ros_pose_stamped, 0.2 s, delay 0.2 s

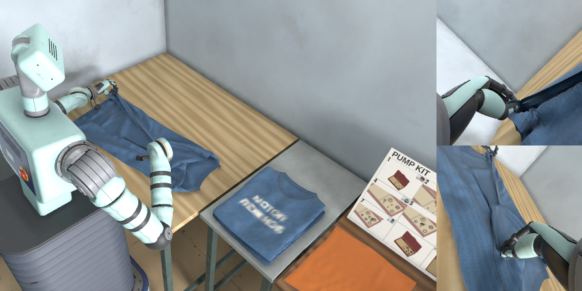R 396 -88 46, 0 0 -100, 79 61 0, 0, tips 13 36 106, 19 42 106, 6 42 107. L 508 443 50, 66 12 -74, -73 -14 -67, 0, tips 15 -36 103, 19 -49 105, 4 -45 105. Base. Camera -218 -955 1174, 52 50 -69, 73 -69 5
right_pose: {position: {x: 0.3955, y: -0.0880, z: 0.0457}, orientation: {x: 0.443, y: 0.896, z: 0.001, w: 0.002}}
right_gripper: {position: 0.0000}
right_thumb: {thumb_x: 0.0129, thumb_y: 0.0355, thumb_z: 0.1055}
right_index: {index_x: 0.0194, index_y: 0.0424, index_z: 0.1057}
right_middle: {middle_x: 0.0059, middle_y: 0.0420, middle_z: 0.1071}
left_pose: {position: {x: 0.5080, y: 0.4430, z: 0.0499}, orientation: {x: -0.718, y: 0.597, z: -0.229, w: 0.275}}
left_gripper: {position: 0.0000}
left_thumb: {thumb_x: 0.0146, thumb_y: -0.0359, thumb_z: 0.1025}
left_index: {index_x: 0.0192, index_y: -0.0485, index_z: 0.1047}
left_middle: {middle_x: 0.0035, middle_y: -0.0453, middle_z: 0.1046}
base: {forward: 0.0000, left: 0.0000, turn_left: 0.000}

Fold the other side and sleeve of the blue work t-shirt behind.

right_pose: {position: {x: 0.3956, y: -0.0880, z: 0.0456}, orientation: {x: 0.443, y: 0.896, z: 0.000, w: 0.002}}
right_gripper: {position: 0.0004}
right_thumb: {thumb_x: 0.0148, thumb_y: 0.0597, thumb_z: 0.0944}
right_index: {index_x: 0.0159, index_y: 0.0282, index_z: 0.0991}
right_middle: {middle_x: 0.0043, middle_y: 0.0316, middle_z: 0.1008}
left_pose: {position: {x: 0.5023, y: 0.4425, z: 0.0521}, orientation: {x: -0.718, y: 0.597, z: -0.229, w: 0.275}}
left_thumb: {thumb_x: 0.0151, thumb_y: -0.0498, thumb_z: 0.0964}
left_index: {index_x: 0.0174, index_y: -0.0365, index_z: 0.0997}
left_middle: {middle_x: 0.0038, middle_y: -0.0408, middle_z: 0.1025}
